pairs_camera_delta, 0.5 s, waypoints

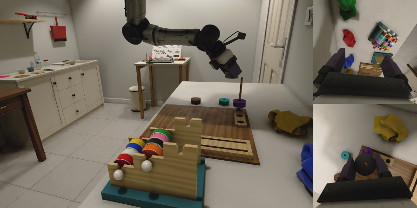R 304 -131 768, 67 64 38, 20 33 -92, 51. L 136 -51 -14, 6 94 35, -95 -6 31, 94. Base. Camera 356, -6 -94 -35

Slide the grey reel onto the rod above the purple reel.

R: position x=+9 y=-6 z=+0 rotation rx=+0.1 ry=-0.1 rz=-0.1 grip=-3 | L: position x=-1 y=+0 z=+0 rotation rx=+0.0 ry=+0.0 rz=+0.0 | base forward=+0 left=+0 turn_left=+0.0
